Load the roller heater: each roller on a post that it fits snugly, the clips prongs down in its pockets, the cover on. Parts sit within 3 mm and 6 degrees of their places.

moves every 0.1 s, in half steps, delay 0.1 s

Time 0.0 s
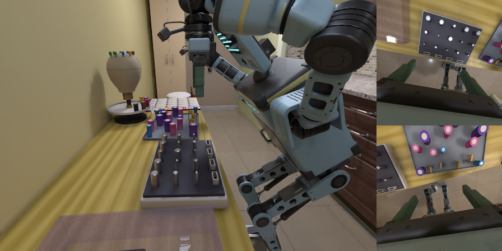C523 R514542486499600500499500600110e532517555 L506531379500600500497500600110e570501344

hold
R502494500e486514496 L502494500
R502480500e470526485 L502478500e510474506
R500464500e476506486 L502462500e514454512
R502452500500500502500e494474490 L502452500500500502500e512446514
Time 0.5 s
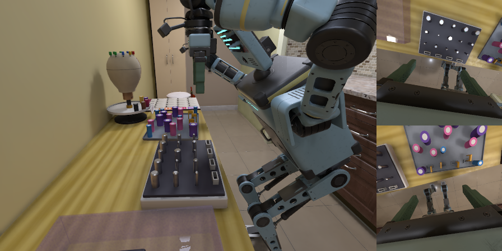C523 R514539486500600500499500600110e528519554 L506527379500600500497500600110e571498345

R502448500e506458494 L502450500e508450514
R500456500e508458496 L500456500e504456510
R498464500e506462498 L496464500e502458508
R496470500500500498500e506464500 L496470500e502460506
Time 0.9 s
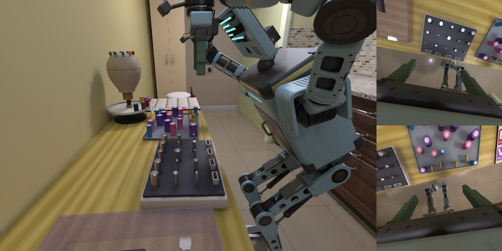C523 R514528486499600500499500600110e529512552 L506517379499600500497500600110e573487348

R496484500e504474502 L498484500500500498500e500470502
L498498500
L498502500
R500500500
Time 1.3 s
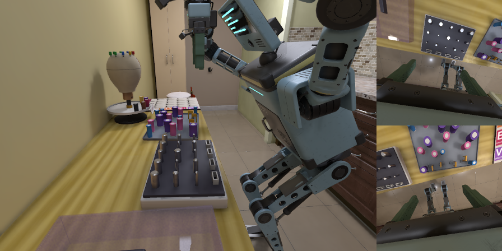C523 R514525486500600500499500600110e529506552 L506514379500600500497500600110e573481348

hold
hold
B500502501
B501506504
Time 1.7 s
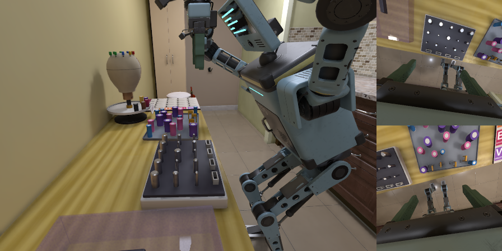C523 R514525486499600500499500600110e529507552 L506514379500600500497500600110e573481348

B502511508
B503516512
B504521515
B504526518
